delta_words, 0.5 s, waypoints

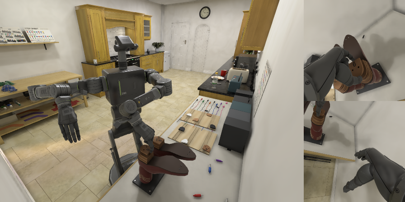R -388 453 569, 0 100 0, 53 0 -85, 96, tips 15 -12 123, 21 106 124, 4 106 125, -13 107 122, -28 104 102. L -35 523 528, 1 100 0, -86 1 52, 35, tips 15 -12 124, 15 -80 125, 6 -45 63, -10 -42 56, -22 -42 51. Base. Camera 778, 0 44 90, 100 0 0

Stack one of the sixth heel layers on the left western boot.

R right 0 cw 1 L down 15 tipnear 1 close 15t500490499i501508499m500500500r500500500l501500500 B500500500
